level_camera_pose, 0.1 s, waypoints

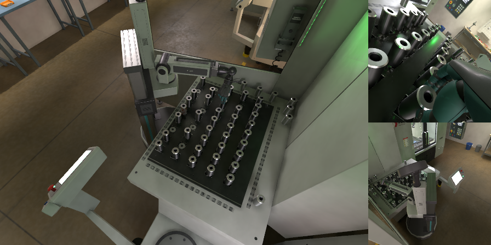R 311 1121 969, -3 100 -6, -41 -7 -91, 41, tips 15 16 122, 24 72 123, 6 71 123, -8 28 64, -17 31 56. Base. Camera 1216, 0 83 56, 100 0 0
R578780492497600494459493409041t500500500i500500500m500500500r500500500l500500500 B500500500

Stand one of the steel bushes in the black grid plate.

R577780492497600494459493409026t503535488i498482496m500484494r500500499l500500501
